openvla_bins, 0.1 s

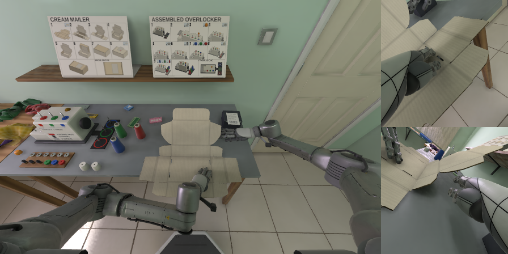R 252 104 823, -36 61 71, -92 -35 -17, 39, tips 30 105 101, 29 155 104, 4 165 110, -19 156 105. L 60 316 652, 8 75 66, -33 64 -69, 40, tips 30 -105 101, 29 -155 104, 4 -167 109, -19 -154 108. Base. Head 0 46. Camera 1446, 0 -69 -72

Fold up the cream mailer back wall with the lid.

113 127 130 128 127 127 96 128 128 128 128 128 128 128 128 128 128 128 128 128 129 129 128 128 128 96 128 128 128 128 128 128 128 128 128 128 128 128 128 128 128 128 128
